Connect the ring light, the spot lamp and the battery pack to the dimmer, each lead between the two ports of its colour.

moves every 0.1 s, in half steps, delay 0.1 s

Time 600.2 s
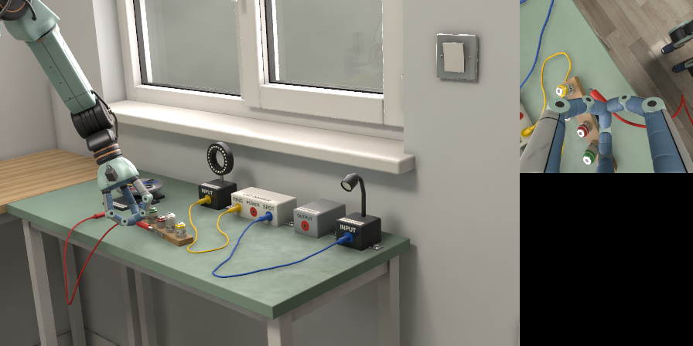C515 R423631647534591476416541536001t500492631i509503634m492502634e371503623

R558452441510484495500
R565454439511480493500
R571462439509478492500
R579474446507476492500
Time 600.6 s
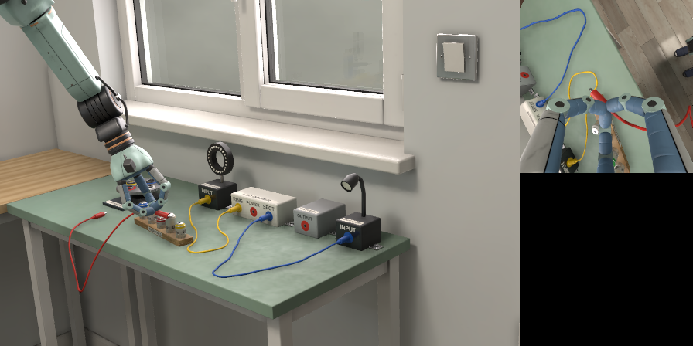C515 R435622636539591487414542529001t500492631i509503634m492502634e370496612

R587482455506474489500
R592496465506474489500t500505497i488495491m514494490
R594508479503472491500t500506496i487495490m515494489
R594522502503464491500i486494489m516493488
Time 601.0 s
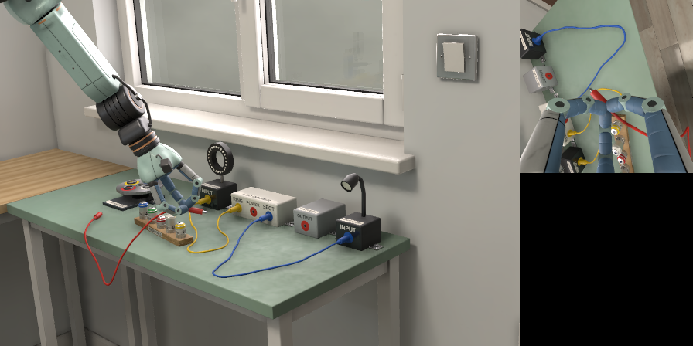C515 R457620627547588501412547510001t500492631i509503634m492502634e378497604

R586534527504460489500
R572540550504454489500
R557540568504450489500
R540534581504448489500
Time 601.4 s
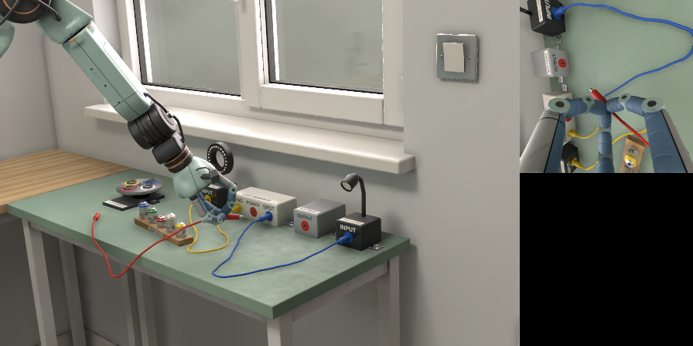C515 R471628634550585517416553486001t500492631i509503634m492502634e388505605

R525526589504446489500
R510518596506446487500
R497514596508450488500
R494520587505464491500
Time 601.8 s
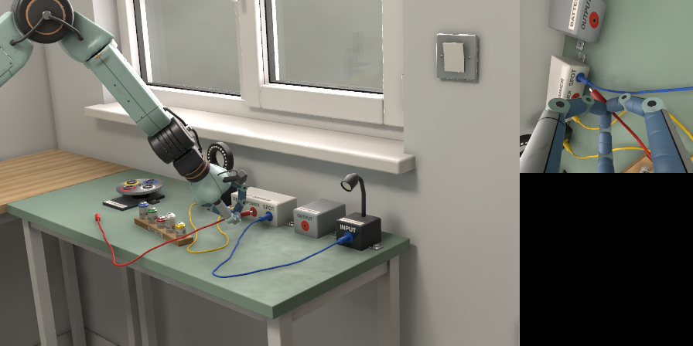C515 R476633654546580539432560457001t500492631i509503634m492502634e396515609

R495528577504478495500
R500530551503488499500i487495490m514494489
R503524522t500504497i488496491m513495490
R503514505i489496492m513495491
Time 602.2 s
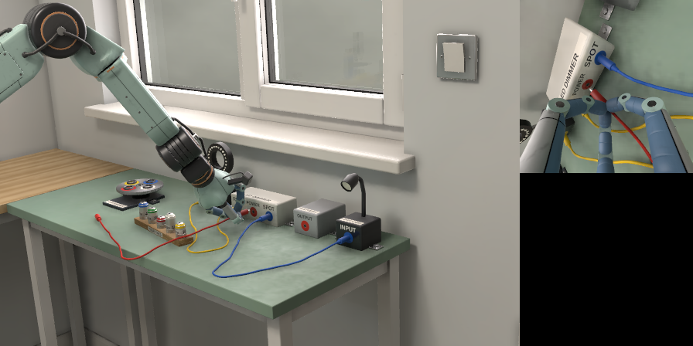C515 R476639668542577548441563449001t500492631i509503634m492502634e399524615

hold
R500500500
hold
hold
R503500505499498502500t500505497i488495491m514494490
